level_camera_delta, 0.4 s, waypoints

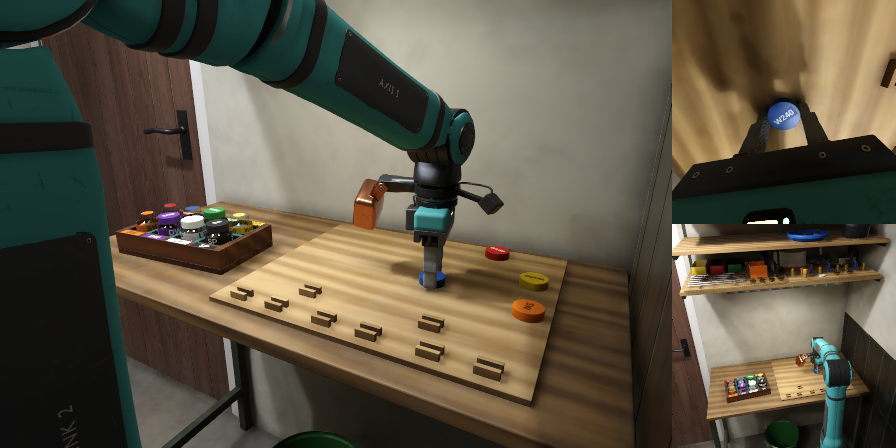R 153 306 651, 0 100 0, -37 0 -93, 42. Camera 331, -1 31 95, 100 2 0

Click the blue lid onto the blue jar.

R499480501500500500490
